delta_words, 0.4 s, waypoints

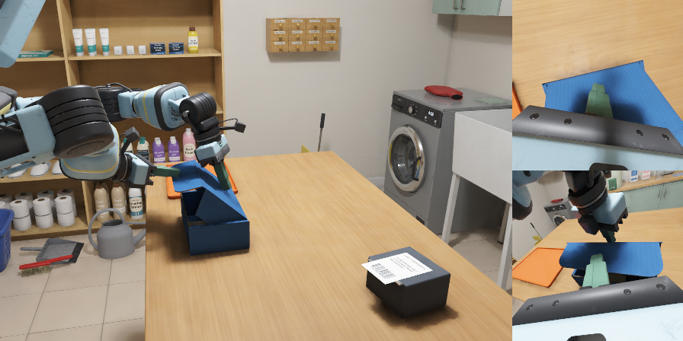R -205 398 1084, 79 30 53, 55 0 -83, 0. L -79 446 1120, 31 95 -8, -21 -1 -98, 0. Base. Camera 573, 0 34 94, 100 0 0

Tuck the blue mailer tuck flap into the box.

R right 10 down 25 away 5 tipaway 0 open 1 L down 3 cw 1 B500500500
